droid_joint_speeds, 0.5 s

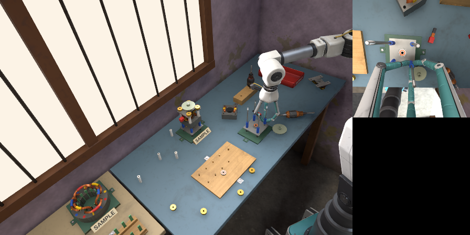R joints 95 19 -94 96 -94 87 -8, 483 51 83, 7 -2 -100, -6 -100 1, 12, tips 0 -11 200, 10 7 200, -12 7 201. Torso joints 311. Base. Camera -256 657 1004, 72 -16 -68, -35 -92 -15

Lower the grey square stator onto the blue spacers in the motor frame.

[0.24, -0.12, 0.14, -0.35, 0.27, 0.20, -0.02, 0.75, 0.000, -0.038, -0.001, 0.033, 0.017, -0.001, -0.031, 0.018, -0.002, -0.001, 0.000, 0.000, 0.000]
